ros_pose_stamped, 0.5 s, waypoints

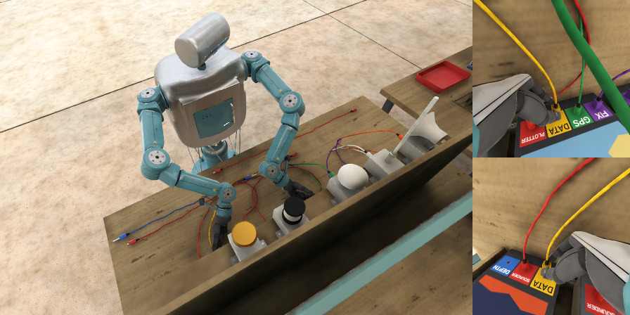R 681 -266 51, 80 -60 -3, -4 0 -100, 2, tips 16 35 124, 17 59 125, 6 45 63. L 681 181 50, 79 61 -3, 0 6 100, 2, tips 13 -34 125, 16 -58 126, 7 -45 63. Base. Camera 967 -255 995, -54 22 -81, 47 88 -7
right_pose: {position: {x: 0.6808, y: -0.2662, z: 0.0507}, orientation: {x: -0.326, y: 0.640, z: -0.626, w: 0.303}}
right_gripper: {position: 0.0024}
right_thumb: {thumb_x: 0.0162, thumb_y: 0.0347, thumb_z: 0.1242}
right_index: {index_x: 0.0165, index_y: 0.0592, index_z: 0.1253}
right_middle: {middle_x: 0.0063, middle_y: 0.0451, middle_z: 0.0626}
left_pose: {position: {x: 0.6813, y: 0.1814, z: 0.0504}, orientation: {x: 0.300, y: 0.653, z: 0.617, w: 0.320}}
left_gripper: {position: 0.0022}
left_thumb: {thumb_x: 0.0131, thumb_y: -0.0341, thumb_z: 0.1247}
left_index: {index_x: 0.0157, index_y: -0.0580, index_z: 0.1259}
left_middle: {middle_x: 0.0069, middle_y: -0.0446, middle_z: 0.0633}
base: {forward: 0.0000, left: 0.0000, turn_left: 0.000}

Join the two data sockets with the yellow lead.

right_pose: {position: {x: 0.6979, y: -0.2656, z: 0.0516}, orientation: {x: -0.327, y: 0.640, z: -0.626, w: 0.304}}
right_gripper: {position: 0.0000}
right_thumb: {thumb_x: 0.0171, thumb_y: 0.0487, thumb_z: 0.1198}
right_index: {index_x: 0.0181, index_y: 0.0451, index_z: 0.1202}
right_middle: {middle_x: 0.0063, middle_y: 0.0451, middle_z: 0.0625}
left_pose: {position: {x: 0.6979, y: 0.1804, z: 0.0514}, orientation: {x: 0.304, y: 0.652, z: 0.615, w: 0.324}}
left_gripper: {position: 0.0000}
left_thumb: {thumb_x: 0.0164, thumb_y: -0.0521, thumb_z: 0.1188}
left_index: {index_x: 0.0188, index_y: -0.0404, index_z: 0.1190}
left_middle: {middle_x: 0.0069, middle_y: -0.0446, middle_z: 0.0632}
base: {forward: -0.0001, left: 0.0000, turn_left: 0.000}
